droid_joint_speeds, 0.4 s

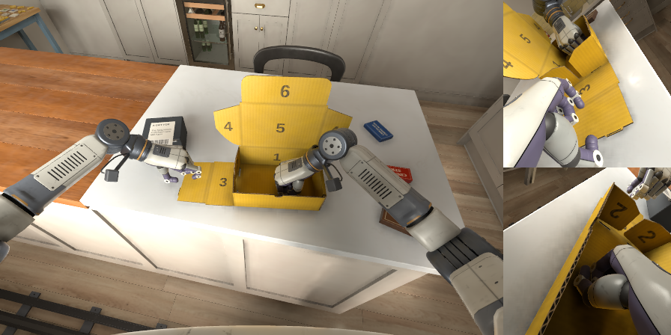R joints 35 31 -43 93 72 -78 -47, 488 -103 -7, -5 -5 -100, 7 100 -5, 0, tips 34 65 101, 21 42 63, 5 40 64, -10 38 59, -22 38 55. L joints 42 47 -52 83 109 -67 -75, 523 189 22, 1 -24 -97, -1 97 -24, 27, tips 16 -18 106, 16 -76 107, 6 -43 74, -10 -40 66, -21 -39 60. Torso joints 928. Base. Head 0 52. Camera 122 0 593, 62 0 -79, 0 -100 0

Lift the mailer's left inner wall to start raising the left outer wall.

[0.00, 0.00, 0.00, 0.00, 0.00, 0.00, 0.00, 1.00, 0.000, 0.000, 0.000, 0.000, 0.000, 0.000, 0.000, 0.000, 0.000, 0.000, 0.000, 0.000, 0.000, 0.000, 0.000, -0.01, -0.05, -0.08, -0.11, 0.02, 0.06, -0.11, 0.72, 0.000, 0.000, 0.000, 0.000, 0.000, 0.000, 0.000, 0.000, 0.000, 0.000, 0.000, 0.000, 0.000, 0.000, 0.000, 0.001, 0.000, 0.000, 0.000, 0.00, 0.00]
